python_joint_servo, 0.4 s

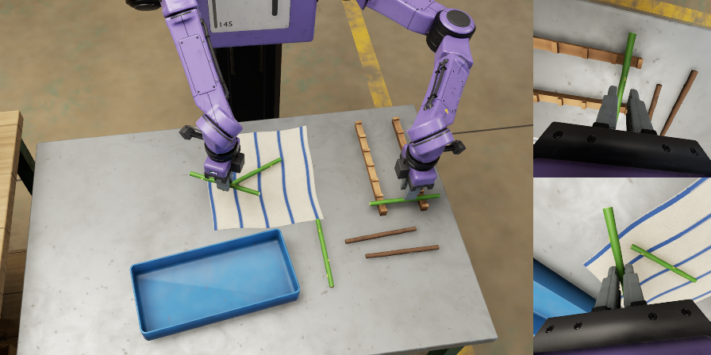R joints 142 -12 15 93 15 -57 -31, 519 -93 83, -1 0 -100, -91 41 0, 11. L joints 78 54 105 83 -59 -116 -21, 570 329 65, 0 0 -100, 100 4 0, 18. Torso joints 670. Base. Camera 1252 -78 1209, -55 6 -84, 10 99 1
right.servo_j([2.487, -0.207, 0.259, 1.615, 0.266, -0.993, -0.549])
right.gripper.move(0.011)
left.servo_j([1.359, 0.935, 1.835, 1.455, -1.037, -2.022, -0.360])
left.gripper.move(0.018)
torso.move(0.670)
base.move(0.000, 0.000, 0.000)

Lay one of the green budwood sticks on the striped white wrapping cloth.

right.servo_j([2.200, -0.241, 0.423, 1.225, 0.070, -1.148, -0.644])
right.gripper.move(0.000)
left.servo_j([1.359, 0.934, 1.835, 1.455, -1.035, -2.023, -0.359])
